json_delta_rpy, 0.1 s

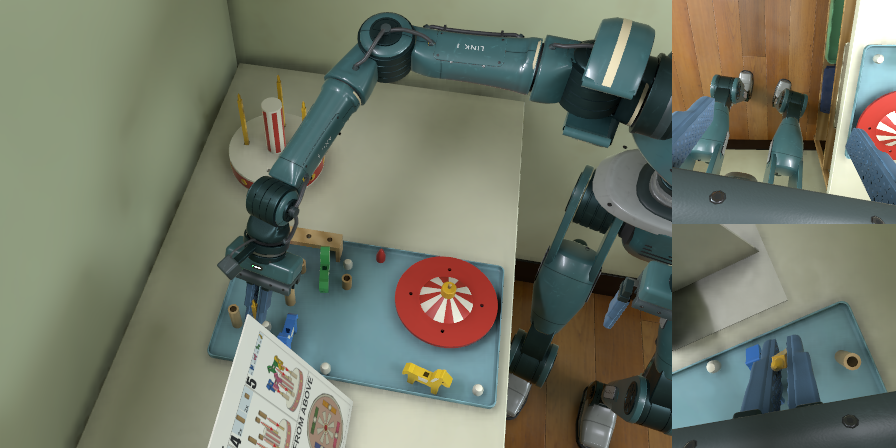R 475 -597 914, 45 0 -89, 3 -100 1, 7. L 349 -47 1060, 0 0 -100, 0 -100 0, 110. Base. Camera 877 -272 1870, -53 -24 -82, -40 91 -1

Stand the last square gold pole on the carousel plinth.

{"right": {"position": {"x": 0.5, "y": 0.7, "z": 10.9}, "grip": 0.00}}
